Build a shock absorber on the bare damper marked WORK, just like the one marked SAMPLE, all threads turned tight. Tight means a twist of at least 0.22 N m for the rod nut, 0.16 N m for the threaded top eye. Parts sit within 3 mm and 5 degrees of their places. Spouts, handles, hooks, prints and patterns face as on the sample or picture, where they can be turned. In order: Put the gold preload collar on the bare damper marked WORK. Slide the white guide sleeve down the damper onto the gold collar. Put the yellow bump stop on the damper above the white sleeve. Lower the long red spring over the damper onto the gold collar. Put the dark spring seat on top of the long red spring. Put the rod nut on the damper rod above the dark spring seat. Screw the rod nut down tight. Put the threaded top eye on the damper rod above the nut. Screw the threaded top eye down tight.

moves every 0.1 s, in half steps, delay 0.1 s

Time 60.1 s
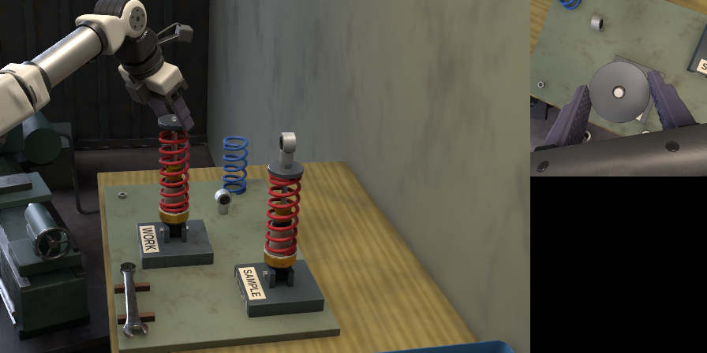C525 R468632578534587537573500432057e399606484

R499510502
R499510502
R500510500
R500512500
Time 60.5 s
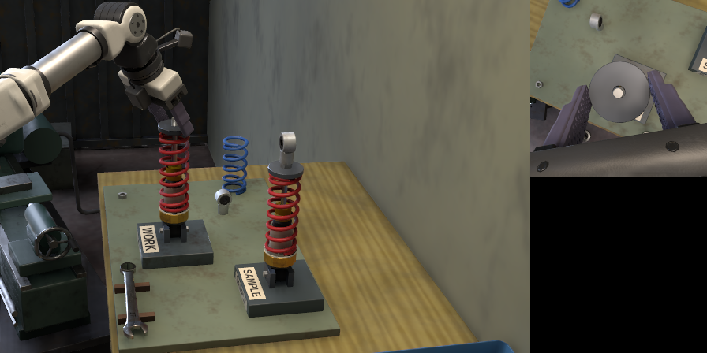C525 R468634578534587536573500432057e399607484

R500510500
R500508500
R500506500
R500506500
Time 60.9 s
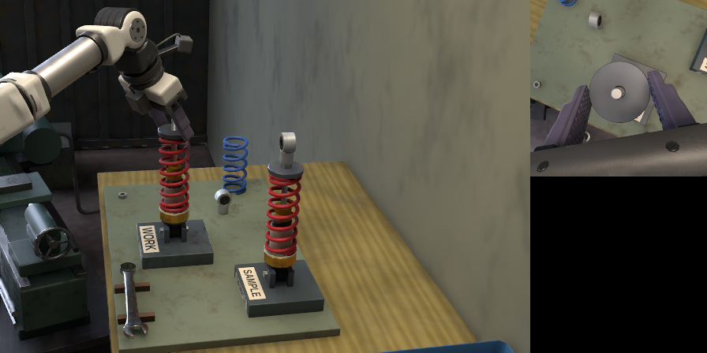C525 R468636578534587537573500432057e399608483

hold
hold
R500500500500500500500
hold
hold
hold
R500500500500500500520
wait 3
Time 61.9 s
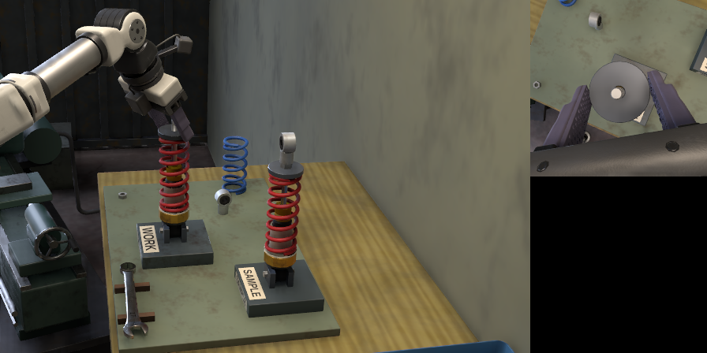C525 R468636578534587537573500432057e399608483

hold
hold
R497504498500502500500
R483514486496506502500
